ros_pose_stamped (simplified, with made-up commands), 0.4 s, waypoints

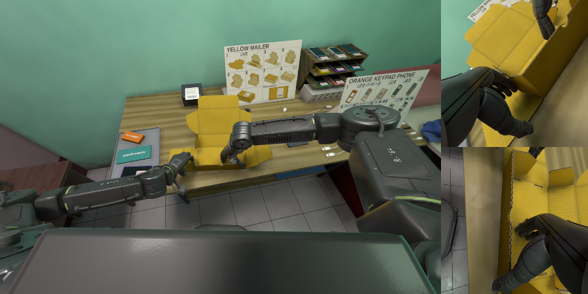R 405 -47 35, -22 -36 -90, 49 76 -43, 81, tips 12 -7 103, 18 89 104, 4 89 105, -10 90 103, -23 87 86. L 391 147 31, 23 -8 -97, -92 32 -24, 55, tips 13 -5 105, 17 -72 105, 3 -73 105, -10 -74 102, -24 -75 92. Base. Head 1 57. Camera 122 3 608, 54 1 -84, 1 -100 0
right_pose: {position: {x: 0.4046, y: -0.0465, z: 0.0354}, orientation: {x: -0.274, y: -0.937, z: 0.211, w: 0.058}}
right_gripper: {position: 0.0806}
right_thumb: {thumb_x: 0.0117, thumb_y: -0.0067, thumb_z: 0.1032}
right_index: {index_x: 0.0181, index_y: 0.0892, index_z: 0.1038}
right_middle: {middle_x: 0.0045, middle_y: 0.0886, middle_z: 0.1054}
right_ring: {ring_x: -0.0104, ring_y: 0.0899, ring_z: 0.1025}
right_little: {little_x: -0.0232, little_y: 0.0867, little_z: 0.0864}
left_pose: {position: {x: 0.3912, y: 0.1467, z: 0.0315}, orientation: {x: -0.575, y: 0.809, z: -0.100, w: 0.071}}
left_gripper: {position: 0.0549}
left_thumb: {thumb_x: 0.0129, thumb_y: -0.0052, thumb_z: 0.1046}
left_index: {index_x: 0.0171, index_y: -0.0723, index_z: 0.1054}
left_middle: {middle_x: 0.0035, middle_y: -0.0731, middle_z: 0.1051}
left_ring: {ring_x: -0.0102, ring_y: -0.0738, ring_z: 0.1024}
left_little: {little_x: -0.0235, little_y: -0.0748, little_z: 0.0916}
base: {forward: 0.0000, left: 0.0000, turn_left: 0.000}
head: {pan: 0.015, tilt: 0.997}

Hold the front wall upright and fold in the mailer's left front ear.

right_pose: {position: {x: 0.4019, y: -0.0494, z: 0.0306}, orientation: {x: -0.273, y: -0.934, z: 0.219, w: 0.064}}
right_thumb: {thumb_x: 0.0130, thumb_y: -0.0078, thumb_z: 0.1032}
right_index: {index_x: 0.0181, index_y: 0.0889, index_z: 0.1041}
right_middle: {middle_x: 0.0054, middle_y: 0.0850, middle_z: 0.1069}
right_little: {little_x: -0.0235, little_y: 0.0872, little_z: 0.0858}
left_pose: {position: {x: 0.3816, y: 0.0890, z: 0.0271}, orientation: {x: -0.577, y: 0.811, z: -0.075, w: 0.052}}
left_gripper: {position: 0.0553}
left_thumb: {thumb_x: 0.0130, thumb_y: -0.0051, thumb_z: 0.1046}
left_index: {index_x: 0.0173, index_y: -0.0732, index_z: 0.1054}
left_middle: {middle_x: 0.0036, middle_y: -0.0729, middle_z: 0.1051}
left_ring: {ring_x: -0.0107, ring_y: -0.0737, ring_z: 0.1024}
base: {forward: 0.0001, left: 0.0000, turn_left: 0.000}
head: {pan: 0.013, tilt: 0.997}
